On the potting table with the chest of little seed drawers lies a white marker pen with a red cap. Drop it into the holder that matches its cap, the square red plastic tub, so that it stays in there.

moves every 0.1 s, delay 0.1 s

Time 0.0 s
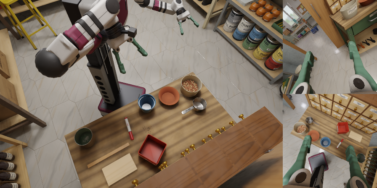C562 R497636356546580460427508432100e439599329 L588711487541531414410531469100e507686534

hold
R503505496501501502500
R507513489503504505500
R510523480504507508500e508509494
R511532474504509510500e503506497
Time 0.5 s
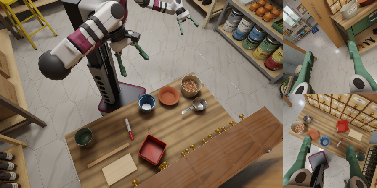C562 R499640353540583461424506436100e441601328 L588711488541531414410531468100e507686534

R507539474504509509500e500504499
R501542477502508507460
R496543480501507505500e501506499
R492544482500507504500e498500501
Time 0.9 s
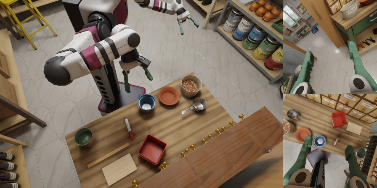C562 R501658342524589462416499446092e442605326 L589712487541531414410531468100e507687534

R489544483500507503500e499506499
R488544485500507502500
R486544486500506501500
R484544486500506500500
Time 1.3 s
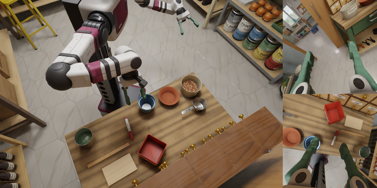C562 R496678335516590460411496455060e441611324 L588712488541531414410531468100e507686534

R482544488499506500500
R482543490498506499500
R483544490498505497500
R485545490497505497500
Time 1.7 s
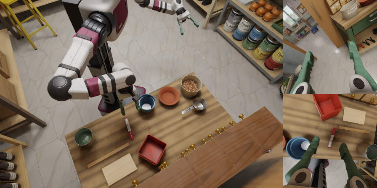C562 R489698330513589457407496463060e436626323 L588711487541531414410531469100e507686534

R489541491497505497500
R493534493498503497500
R497524496499502498500
R499515498499501499500
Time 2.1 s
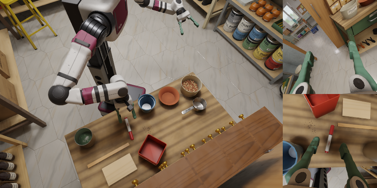C562 R484715326515587453405499469060e425646328 L588711487541531414410531469100e507686534

R500508499499500499500
R500503500
hold
hold
R499516500500500500482
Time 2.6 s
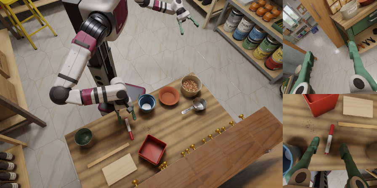C562 R484718325515587452405500469060e422652331 L588711487541531414410531469100e507686534

R498531500
R497535500
R497533500500499500500
R498526500
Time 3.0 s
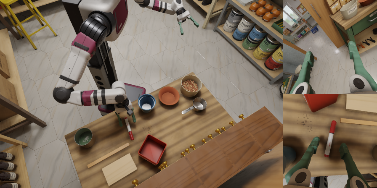C562 R484728325515587452405500469060e419664338 L588712487541531414410531469100e507686534

R500517500
R500508500
R500503500
R500501500
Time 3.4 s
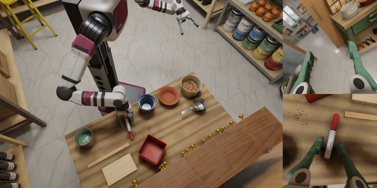C562 R483737325516587453405500468042e417671345 L588711487541531414410531469100e507686534

R500501500500500500490
R500501500501500500490
R500501500501500500490
hold
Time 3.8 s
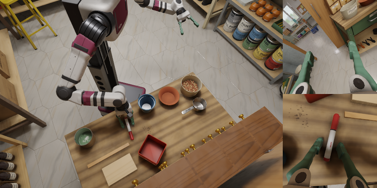C562 R483737325516586452405500468042e417671345 L588711488541531414410531468100e507686534

R500501500500501500464
hold
R501501500500500500500
hold
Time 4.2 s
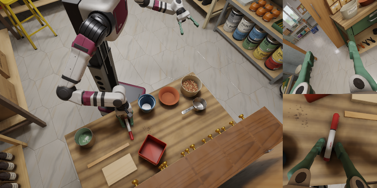C562 R483737325516587453405500469032e417671345 L588711488541531414410531468100e507686534

R500500499
hold
hold
hold
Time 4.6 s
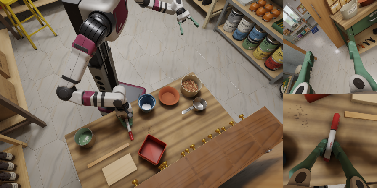C562 R483737325516587453405500468016e417671345 L588712487541531414410531468100e507686534

hold
hold
R502487498501500499500
R504474495502502496500
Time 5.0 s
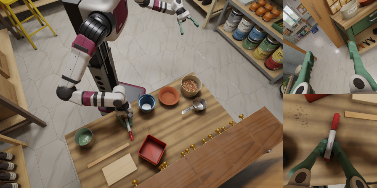C562 R483736325516587453405500469015e417671345 L588712487541531414410531468100e507686534

R510468490504511491500
R517467487506519486500
R520469485507522483500
R520473484507523482500
